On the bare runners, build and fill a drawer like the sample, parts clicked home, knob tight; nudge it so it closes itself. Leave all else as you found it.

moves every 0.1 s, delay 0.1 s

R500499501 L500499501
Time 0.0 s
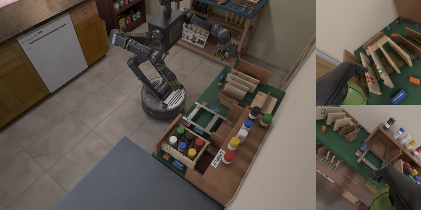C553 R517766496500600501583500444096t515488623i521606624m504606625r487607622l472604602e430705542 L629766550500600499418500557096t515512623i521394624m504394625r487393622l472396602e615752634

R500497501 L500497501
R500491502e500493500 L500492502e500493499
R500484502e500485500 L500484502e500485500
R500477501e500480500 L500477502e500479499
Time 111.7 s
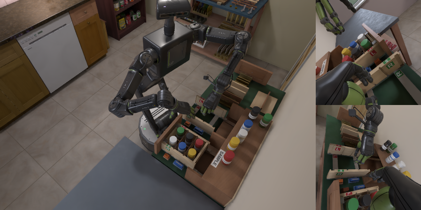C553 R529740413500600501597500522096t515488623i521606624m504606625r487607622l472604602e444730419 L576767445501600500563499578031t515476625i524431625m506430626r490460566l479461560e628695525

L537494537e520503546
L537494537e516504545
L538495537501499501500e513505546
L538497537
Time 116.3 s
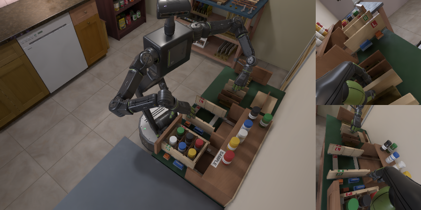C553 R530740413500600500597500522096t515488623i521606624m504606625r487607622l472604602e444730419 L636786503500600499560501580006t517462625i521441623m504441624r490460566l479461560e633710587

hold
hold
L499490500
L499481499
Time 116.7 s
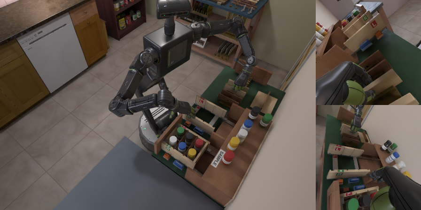C553 R530740413500600500597500522096t515488623i521606624m504606625r487607622l472604602e444730419 L636786503499600499560501580006t516463625i522442623m502442624r490460566l479461560e633710587

L497471498500498500500
Re500500500 L491464495500496500500e498488506
L481464488500490500500
L471468481501484501500
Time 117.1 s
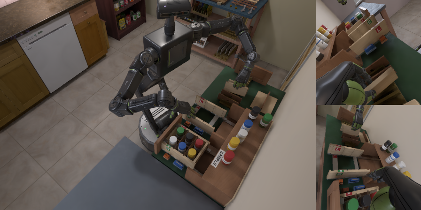C553 R530740413500600500597500522096t515488623i521606624m504606625r487607622l472604602e444730419 L634774501500600499556501583005t518464625i522442622m502445623r490460566l479461560e632706590

L467471478501481501500
L466471477501481501500
L466473477501481501500
L467474476501481501500e505482479
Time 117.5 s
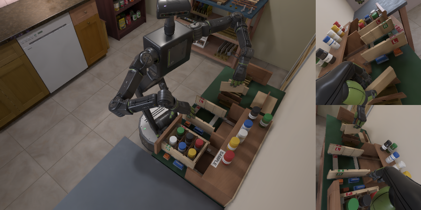C553 R529740413500600501597500522096t515488623i521606624m504606625r487607622l472604602e444730419 L620762491499600501533500595005t519464625i522442622m502445622r490460566l479461560e633701587

L469476475501480501500e505477472
L471478473501480501500
L474482471501480501500
L477485470500481501500
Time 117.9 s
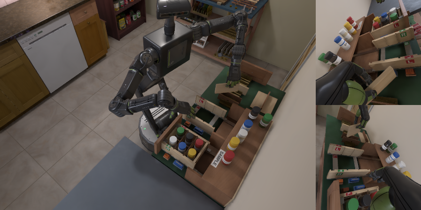C553 R529740413500600500597500522096t515488623i521606624m504606625r487607622l472604602e444730419 L608752480498600502505498600005t519464625i522442622m502446622r490460566l479461560e635692572

L480488468500481501500
L481491466501480501500
L484495464501480501500e492484446
L486498463501481501500e488487446
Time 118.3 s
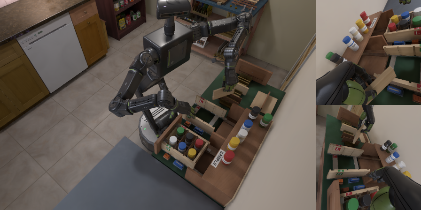C553 R529740413500600500597500522096t515488623i521606624m504606625r487607622l472604602e444730419 L599748465496600503477496597005t519464625i522442622m502446622r490460566l479461560e634685551

L489500461501481501500e485492447
L491503460501481501500e482495448
L492504460500481501500
L492505460500481500500
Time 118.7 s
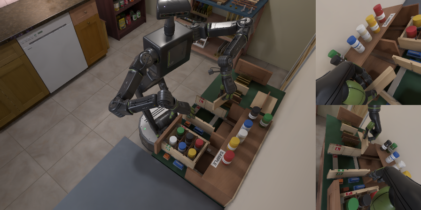C553 R529741413500600501597500522096t515488623i521606624m504606625r487607622l472604602e444730419 L595749448493600504451494587005t519464625i522442622m502446622r490460566l479461560e626683529

L493507462501482500500
L494510467501485501500
L496514481500491500500
L499515495
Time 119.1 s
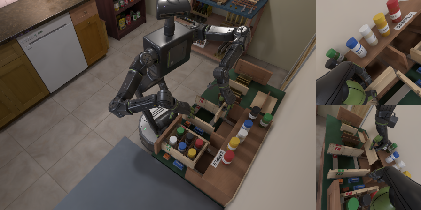C553 R529741413500600501597500522096t515488623i521606624m504606625r487607622l472604602e444730419 L592754432491600503432492573005t519464625i522442622m502446622r490460566l479461560e618686513

L501509502499499500500
hold
hold
hold
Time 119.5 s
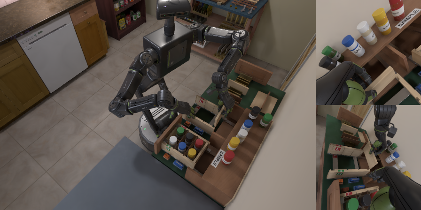C553 R529740413500600500597500522096t515488623i521606624m504606625r487607622l472604602e444730419 L592757431492600503430492571005t519464625i522442622m502446622r490460566l479461560e618688512

hold
L500499501
L501499502
hold
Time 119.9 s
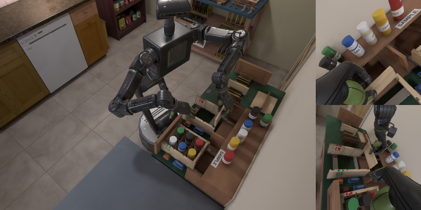C553 R529741413500600501598500522096t515488623i521606624m504606625r487607622l472604602e444730419 L592757431492600503430492571005t519464625i522442622m502446622r490460566l479461560e618688512

hold
hold
L502500501502502502500
L503502500504503505500
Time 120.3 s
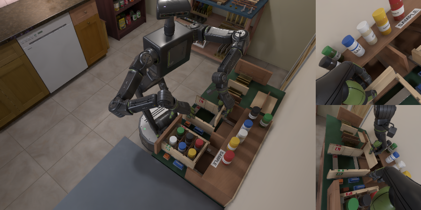C553 R529741413500600501597500522096t515488623i521606624m504606625r487607622l472604602e444730419 L592757431491600503431492572005t519464625i522442622m502446622r490460566l479461560e618688513

L504503499505504506500
L503503499504504505500e500503499
L502503501502502503500
L500504502
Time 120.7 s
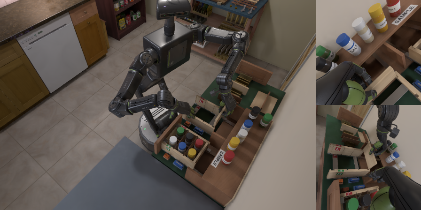C553 R529741413500600501597500522096t515488623i521606624m504606625r487607622l472604602e444730419 L593759431484598510436482574005t519464625i522442622m502446622r490460566l479461560e619690513

L500505502
L500505501500500500500
L499503500
L499502500
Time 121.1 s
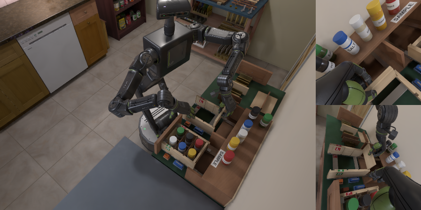C553 R529741413500600501597500522096t515488623i521606624m504606625r487607622l472604602e444730419 L593762431484598510436481574005t519464625i522442622m502446622r490460566l479461560e619691512

L499502500
L500504502499500501500
L500505503498500502500
L501504503497500502500
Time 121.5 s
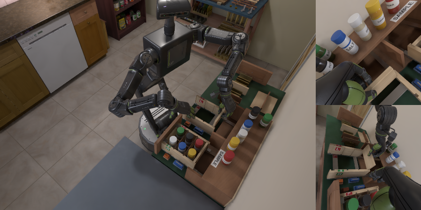C553 R529740413500600500597500522096t515488623i521606624m504606625r487607622l472604602e444730419 L593763430483598509436482574005t519464625i522442622m502446622r490460566l479461560e619692512

L502504504
L502503504499500501500
L501502503499500501500
hold
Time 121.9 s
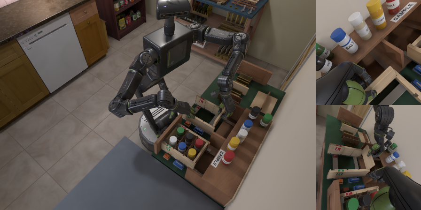C553 R529741413500600501597500522096t515488623i521606624m504606625r487607622l472604602e444730419 L593764431481598507436482575005t519464625i522442622m502446622r490460566l479461560e621693514

hold
L501506503
L501513503
L501519503
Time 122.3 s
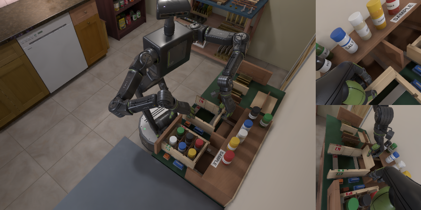C553 R529741413500600501597500522096t515488623i521606624m504606625r487607622l472604602e444730419 L593765431481598506437483575005t519464625i522442622m502446622r490460566l479461560e621695514

L501522503
L501523503
L501524503e498512495
L501521502e498509496
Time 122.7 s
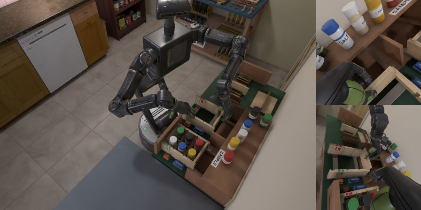C553 R529741413500600501597500522096t515488623i521606624m504606625r487607622l472604602e444730419 L593774431480598506437482575005t519464625i522443622m502446622r490460566l479461560e621699513

L501518502
L501515502
L501512503
hold
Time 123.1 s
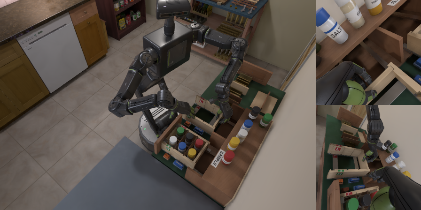C553 R529740413500600501597500522096t515488623i521606624m504606625r487607622l472604602e444730419 L593780431480598506437482575005t519464625i522443622m502446622r490460566l479461560e621702512

hold
L501503502
L501500503
hold
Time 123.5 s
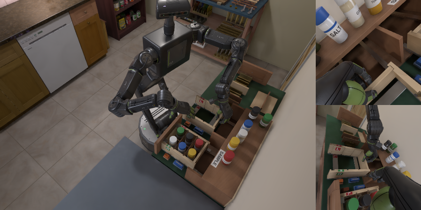C553 R529741413500600501597500522096t515488623i521606624m504606625r487607622l472604602e444730419 L593780431480598506437482575005t519464625i522443622m502446622r490460566l479461560e621702512

L501500502
hold
hold
Lt498488495i500499498m499494501
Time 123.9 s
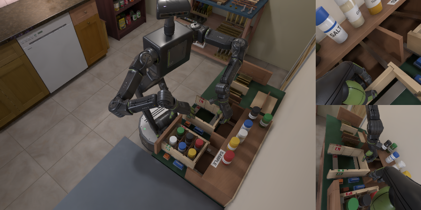C553 R529741413500600501597500522096t515488623i521606624m504606625r487607622l472604602e444730419 L593780431480598506437482575005t519464625i522443622m502446622r490460566l479461560e621702512

Lt495515498i499492499m500490501
Lt495513497i498492499m502491499
Lt496515497i497492498m502489500
Lt498509499i499493502m501493502
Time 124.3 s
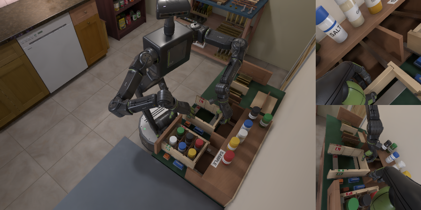C553 R529741413500600501597500522096t515488623i521606624m504606625r487607622l472604602e444730419 L593780431480598507436482575023t515474623i521436621m503437622r490460566l479461560e621702512

Lt499499501i501500502m500497503
Lt499495502i501506502
Lt499493502i501506502
L500499502i500502502m500501501
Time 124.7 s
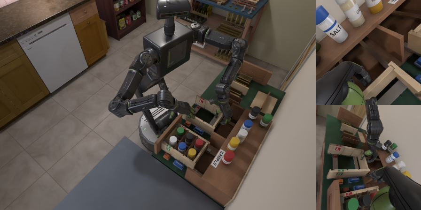C553 R529741413500600501597500522096t515488623i521606624m504606625r487607622l472604602e444730419 L593780431481598507436482575027t514476624i521436622m504433624r490460566l479461560e621702512

Li500498502m500501501
Lt500499500i500498502
Li500498501
L500498501t502503500i503496501m503497500
L500492501
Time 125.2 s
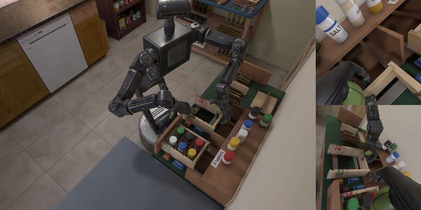C553 R529741413500600501597500522096t515488623i521606624m504606625r487607622l472604602e444730419 L593780431480598507436482575025t514473624i521434625m504433625r490460566l479461560e621702512

L501484502
L504475508500503499500t500501500
L509470516499507499500e511482519
L516473527498512499500e518482532
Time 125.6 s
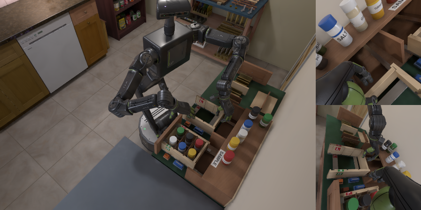C553 R529741413500600501597500522096t515488623i521606624m504606625r487607622l472604602e444730419 L595771434482598507440484578030t515475625i524431626m507431625r490460566l479461560e623697517

L521480535498516499500e522488542
L523483539498518499500e522493548
L524484539498518499500e519495550
L523485538498517499500e515497549
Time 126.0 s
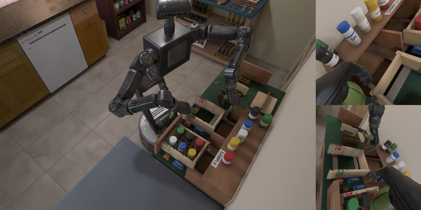C553 R529740413500600501597500522096t515488623i521606624m504606625r487607622l472604602e444730419 L605763449486599508461487591030t515475625i524431626m507431625r490460566l479461560e632692537

L523486538497517499500e512500551
L523489539498518498500
L523492539498518498500
L523495538498518499500
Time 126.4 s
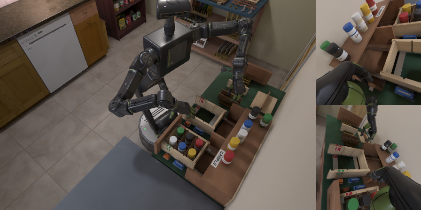C553 R529740413500600501597500522096t515488623i521606624m504606625r487607622l472604602e444730419 L615759465490599507485492599030t515475625i524431626m507431625r490460566l479461560e636694559

L524498538498518499500
L523501538498518498500
L523504539498519498500
L523507539498519498500
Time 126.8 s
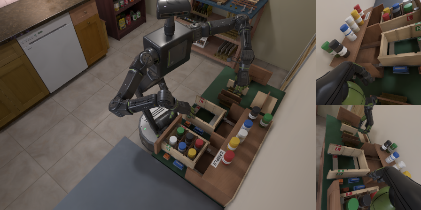C553 R529740413500600501597500522096t515488623i521606624m504606625r487607622l472604602e444730419 L625759482494600505511495599030t515475625i524431626m507431625r490460566l479461560e635700578

L523511538497518498500
L523513538497518499500e492510527
L523514538498518499500e492506523
L523515538498518498500
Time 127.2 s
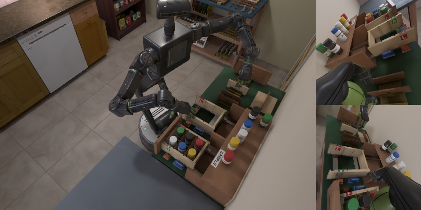C553 R530740413500600500597500522096t515488623i521606624m504606625r487607622l472604602e444730419 L635765498497600502536499593030t515475625i524431626m507431625r490460566l479461560e632704590

L522516538498518498500
L520517534498517498500
L517519529498514498500
L510519517499509499500
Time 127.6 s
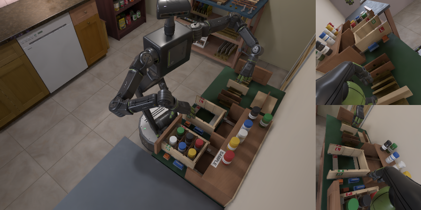C553 R530740413500600500597500522096t515488623i521606624m504606625r487607622l472604602e444730419 L644772512500600499557501582030t515475625i524431626m507431625r490460566l479461560e629708596

L503516507
L499509501
L499503500500500499500
hold
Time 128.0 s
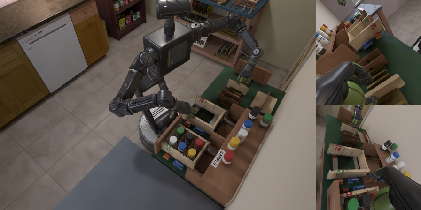C553 R530740413500600501597500522096t515488623i521606624m504606625r487607622l472604602e444730419 L645777514500600499560501580030t515475625i524431626m507431625r490460566l479461560e630709595

hold
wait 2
L499498500
L498498499
hold
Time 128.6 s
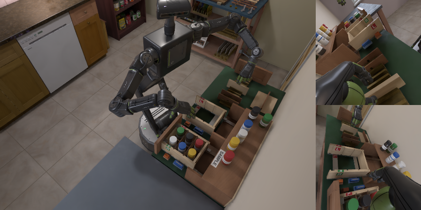C553 R530740413500600500597500522096t515488623i521606624m504606625r487607622l472604602e444730419 L645777513500600499560501580030t515475625i524431626m507431625r490460566l479461560e630709595

hold
hold
L499504501
L499509501500500501500
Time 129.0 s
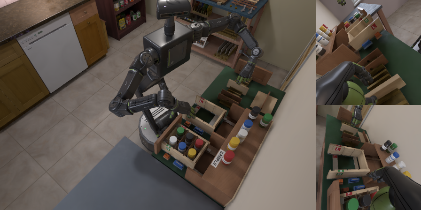C553 R530740413500600500597500522096t515488623i521606624m504606625r487607622l472604602e444730419 L645778513500600499560501580030t515475625i524431626m507431625r490460566l479461560e630709595

L499514501
L499517501
L499515501
L499511501
